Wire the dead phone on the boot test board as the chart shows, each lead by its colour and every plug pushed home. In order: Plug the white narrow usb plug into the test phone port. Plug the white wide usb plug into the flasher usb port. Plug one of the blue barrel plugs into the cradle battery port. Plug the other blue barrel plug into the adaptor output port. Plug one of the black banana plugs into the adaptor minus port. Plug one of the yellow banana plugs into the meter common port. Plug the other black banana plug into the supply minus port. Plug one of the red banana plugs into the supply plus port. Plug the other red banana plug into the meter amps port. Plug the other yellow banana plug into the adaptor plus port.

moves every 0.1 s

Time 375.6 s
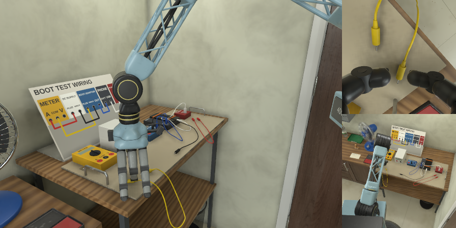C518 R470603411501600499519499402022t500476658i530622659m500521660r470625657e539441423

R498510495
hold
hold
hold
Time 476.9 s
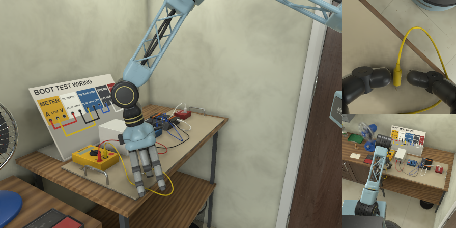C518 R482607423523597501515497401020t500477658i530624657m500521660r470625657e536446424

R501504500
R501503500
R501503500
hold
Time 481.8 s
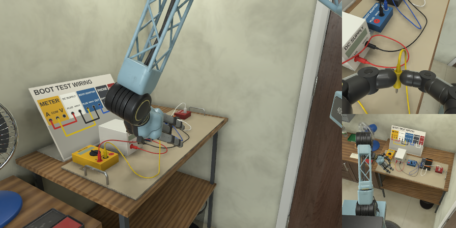C518 R485579438510560579599499488003t500485657i530595676m500511659r470595676e532435391

R507499521515474500500e497500481
R508501522515475502500
R508502520514476502500e491509473
R508502520513477503500e487515462
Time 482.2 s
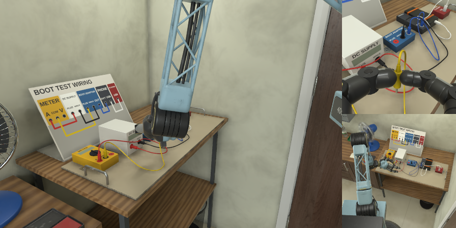C518 R488579448479542588597499524003t500485657i530595676m500511659r470595676e530436383

R508502520513477505500e483523458
R508502522512477506500e480533463
R506504526511478506500e477543476
R505505531511479507500e474550500
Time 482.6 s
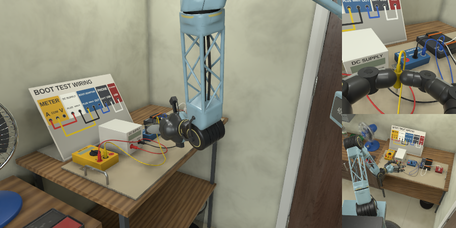C518 R489580459447524582584500554003t500485657i530595676m500511659r470595676e522449369

R501510539510480508500e474556524
R498514547509481508500e476561539
R494517548507484507500e482558542
R490517545506488505500e489550541
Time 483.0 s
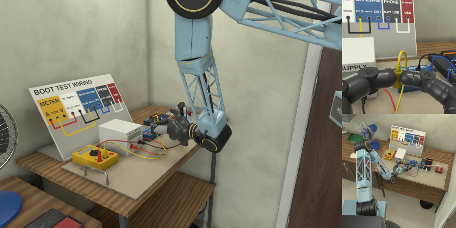C518 R487586478427509568568500573003t500485657i530595676m500511659r470595676e513473382

R485515538504491504500e494539533
R482512530502494503500
R483510522502497502500
R485508517e497518502
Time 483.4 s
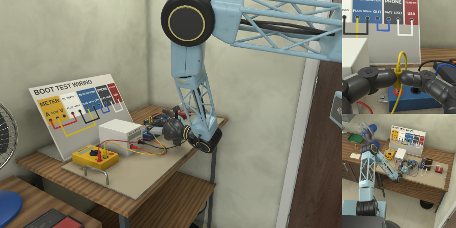C518 R479591490422503563563500578003t500485657i530595676m500511659r470595676e511486393

R490504511e497512495
Re499505497
R500500500500500500500
hold
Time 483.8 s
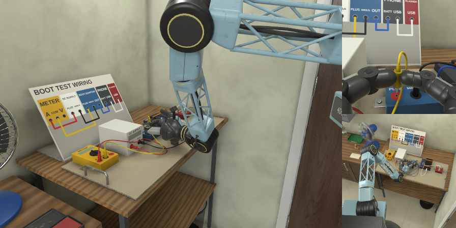C518 R478591492422503562562500578003t500485657i530595676m500511659r470595676e510489392

R500500500i500503499r500504499
Ri500512494r500512494
Rr500512494
Ri500511494r500510494
hold
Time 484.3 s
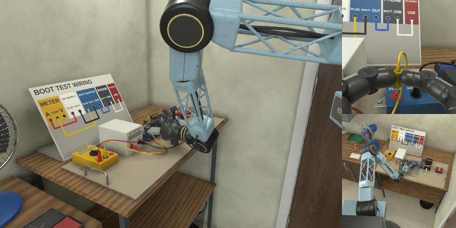C518 R478591492422503562562500578003t500485657i530606670m500511659r470607670e510490392

hold
hold
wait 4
R499502501
R499504502
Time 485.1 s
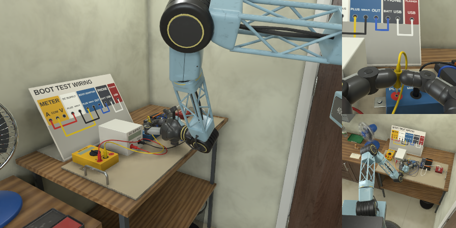C518 R478592492422503562562500578003t500485657i530609669m500511659r470609668e510490392

R498505502501500500500
R498505502
R498505501
R498505502
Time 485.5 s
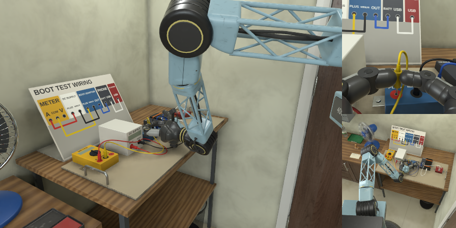C518 R477594493422502562562499578003t500485657i530609669m500511659r470609668e510493393

R497503502501501500500
R498502502
hold
R500499500
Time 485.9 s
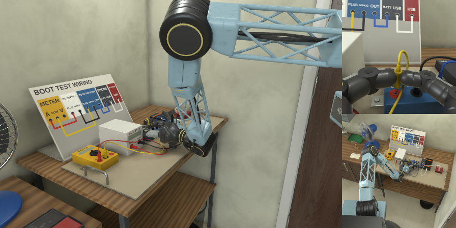C518 R476595494422502563563499578003t500485657i530609669m500511659r470609668e510494393

R500499499
hold
hold
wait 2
R500500500500500501500
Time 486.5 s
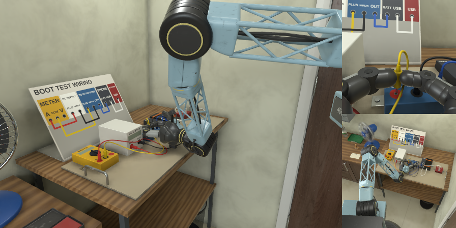C518 R476595494422502563563499578003t500485657i530609669m500511659r470609668e510494393

R499501500501499503500e498513495
R499502500502499503500e497518491
R500503499e497515488
R500503500e498510490
